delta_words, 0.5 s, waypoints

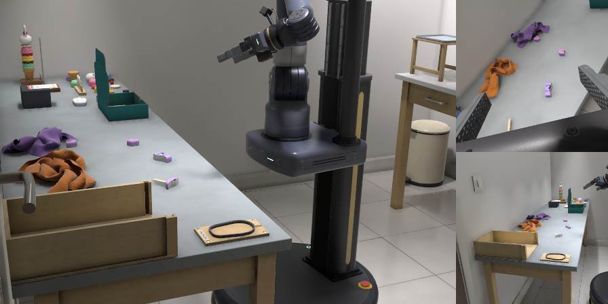R 8 257 1643, -86 44 26, 36 17 92, 110. Base. Camera 1321, 0 31 95, 100 -1 0

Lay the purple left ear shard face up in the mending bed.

R right 0 B583603447
